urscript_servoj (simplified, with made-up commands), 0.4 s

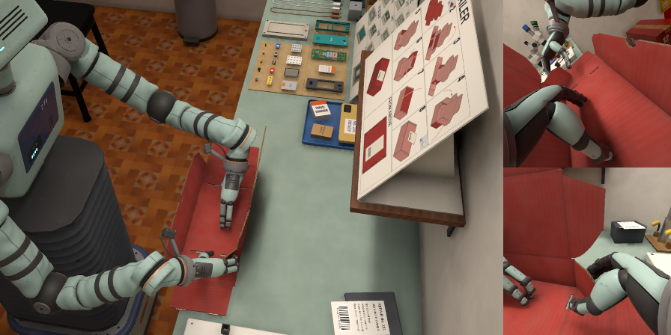R joints 29 13 6 104 65 -85 58, 568 -153 853, 9 73 -68, 99 -12 0, 41, tips 12 13 104, 17 67 105, 4 65 105. L joints 57 14 -21 71 95 -103 -13, 546 7 814, -10 -5 -99, -11 99 -4, 81, tips 13 8 102, 18 -89 104, 3 -90 105. Torso joints 193. Base. Camera 747 -770 1935, -11 63 -76, 99 16 -1
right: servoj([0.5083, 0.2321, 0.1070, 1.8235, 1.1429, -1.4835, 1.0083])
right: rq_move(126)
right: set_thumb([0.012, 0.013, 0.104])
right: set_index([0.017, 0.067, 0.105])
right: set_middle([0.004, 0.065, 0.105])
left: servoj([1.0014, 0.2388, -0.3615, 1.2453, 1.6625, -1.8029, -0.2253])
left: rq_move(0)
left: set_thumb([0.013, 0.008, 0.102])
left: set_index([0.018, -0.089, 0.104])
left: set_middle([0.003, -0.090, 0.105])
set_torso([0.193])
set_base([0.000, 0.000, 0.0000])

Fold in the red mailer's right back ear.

right: servoj([0.5149, 0.2146, 0.0302, 1.7150, 1.2709, -1.3259, 0.8716])
right: rq_move(130)
right: set_index([0.017, 0.064, 0.105])
left: servoj([1.0044, 0.2336, -0.3731, 1.2212, 1.6487, -1.8058, -0.2276])
left: rq_move(34)
left: set_thumb([0.013, 0.006, 0.103])
left: set_index([0.019, -0.089, 0.104])
left: set_middle([0.004, -0.084, 0.108])
set_base([0.000, 0.000, -0.0001])
